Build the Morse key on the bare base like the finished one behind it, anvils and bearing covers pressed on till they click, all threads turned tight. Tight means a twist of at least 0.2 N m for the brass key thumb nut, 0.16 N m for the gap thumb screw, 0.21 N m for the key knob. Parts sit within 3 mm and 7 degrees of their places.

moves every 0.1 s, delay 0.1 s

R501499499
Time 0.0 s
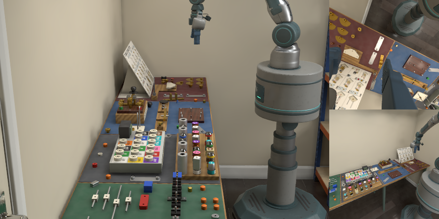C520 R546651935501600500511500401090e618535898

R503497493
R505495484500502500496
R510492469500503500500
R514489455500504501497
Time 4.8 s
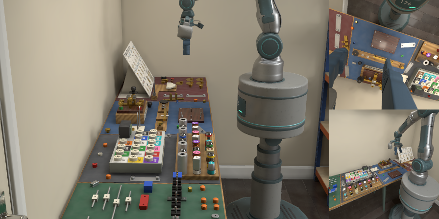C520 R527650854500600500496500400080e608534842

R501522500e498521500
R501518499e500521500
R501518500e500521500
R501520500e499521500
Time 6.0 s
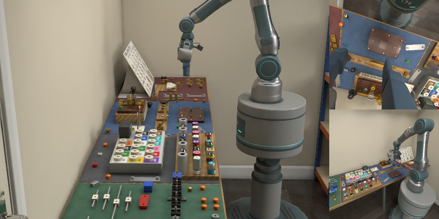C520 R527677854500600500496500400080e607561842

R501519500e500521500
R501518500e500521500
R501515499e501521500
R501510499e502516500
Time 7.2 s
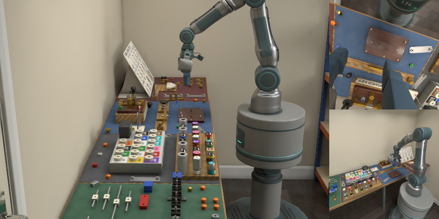C520 R529690857500600499496499400077e609574843

R523516545495500500477
R527519552494500500500
R529520554494500500489
R529520555495500500500
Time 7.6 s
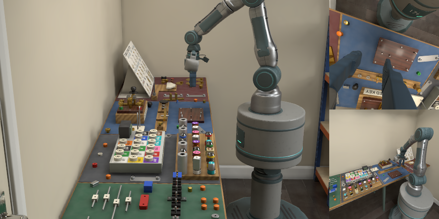C520 R540698878499599489496489401044e607575850

R530520556495500500489
R530521556495500500500
R529522554495500499494
R523528543496500499500
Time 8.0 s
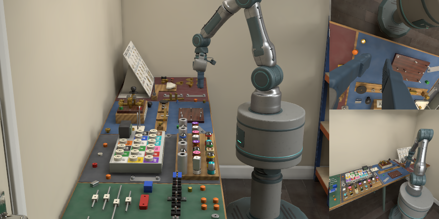C520 R552707901499598480496480402027e603579864

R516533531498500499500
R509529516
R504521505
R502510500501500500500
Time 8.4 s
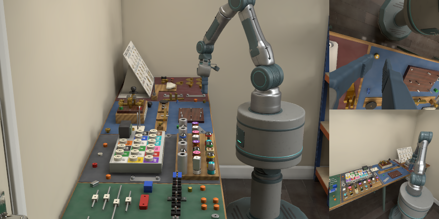C520 R557719909499597477496477403027e598584875

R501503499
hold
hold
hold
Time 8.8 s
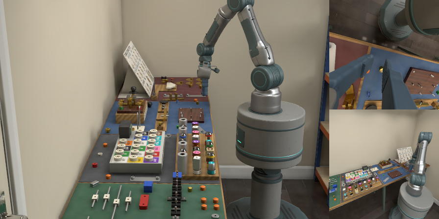C520 R557720909499597478496478403027e597584876

hold
R498498499500506500500
R495497497500514500500
R490496495500525501500
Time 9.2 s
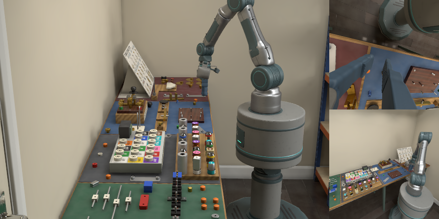C520 R556720909497597478487478403027e597584876

R486495494500534501500
R484494494500541501500
R483494494500544501500
R483494494500545501500
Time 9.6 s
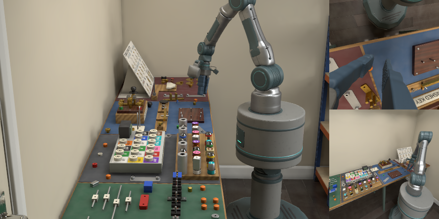C520 R549718906486597483437478425027e599582872

R483494494500544501500
R485496495500539500500
R488498496500532501500
R493504497500520501500
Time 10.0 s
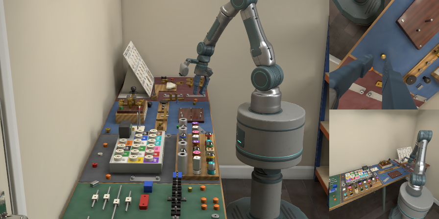C520 R542717905479598494407478471027e600580867

R497509498500509501500
R500507499500503500500
R501502499
hold
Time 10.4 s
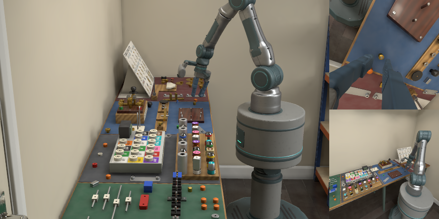C520 R541720904478598495405478479027e598581867

hold
R497505497500500500497
R493511495500499501500
R493517495
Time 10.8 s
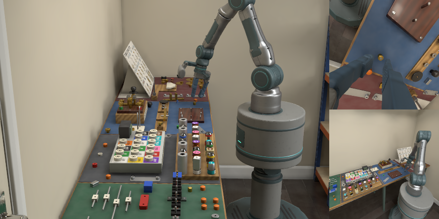C520 R540722903478597495405478479027e595582869

R497519497
R500518498
R501514499
R503507500
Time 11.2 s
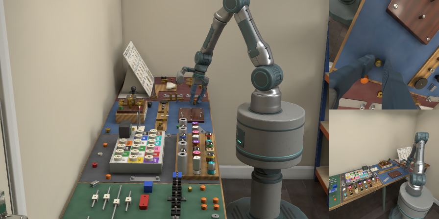C520 R539730903478597495405477478024e590586873

R504502500
R503499500500500500497
hold
hold
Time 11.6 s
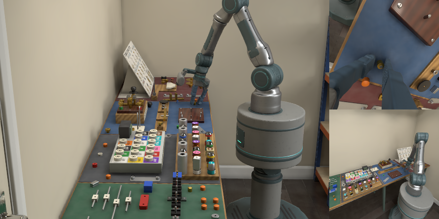C520 R540731903478597495405477478022e590586873

R501499499500500500478
hold
hold
hold
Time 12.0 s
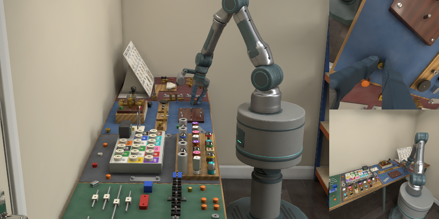C520 R540731903478597495405477478015e590586873

hold
R501489499
R500478496500499500500
R498468482500494500500
R494467465500487500500
